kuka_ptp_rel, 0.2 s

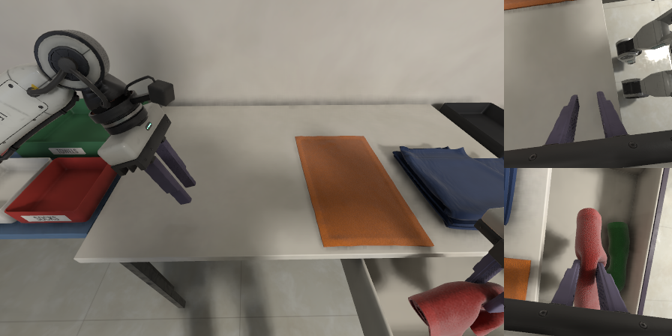R joints 92 97 -98 135 -96 98 -53, 244 -425 862, -14 -16 -98, -99 -1 14, 29. L joints 71 45 -55 112 -84 100 156, 410 138 954, -4 -31 -95, -100 -1 4, 34. Torso joints 315. Base. Head 0 46. Camera 151 0 1285, 70 0 -72, 0 -100 0

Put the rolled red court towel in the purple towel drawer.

R: PTP_REL {A1 -1.67, A2 -0.64, A3 -1.32, A4 -0.62, A5 -1.84, A6 -2.31, A7 0.29}
R: GRIP(28.9)
